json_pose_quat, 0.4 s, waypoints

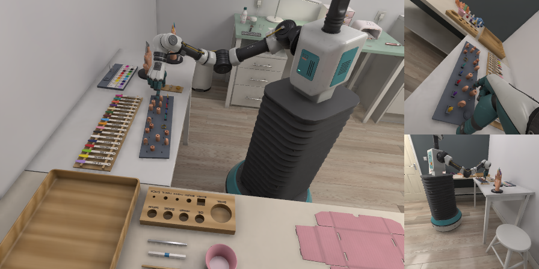R 565 -409 845, 0 1 -100, 66 75 0, 70, tips 15 -13 122, 15 102 125, 7 44 74, -10 40 66, -21 39 60. Base. Camera 996 559 1516, -44 -60 -66, -85 53 8
{"arm": {"position": [0.565, -0.409, 0.845], "rotation": [0.003, -0.352, -0.936, -0.002], "gripper": 0.070, "thumb": [0.015, -0.013, 0.122], "index": [0.015, 0.102, 0.125], "middle": [0.007, 0.044, 0.074], "ring": [-0.010, 0.040, 0.066], "little": [-0.021, 0.039, 0.060]}, "base": [0.000, 0.000, 0.000]}

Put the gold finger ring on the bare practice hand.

{"arm": {"position": [0.577, -0.381, 0.865], "rotation": [0.003, -0.411, -0.912, -0.001], "gripper": 0.044, "thumb": [0.015, 0.009, 0.116], "index": [0.015, 0.090, 0.126]}}
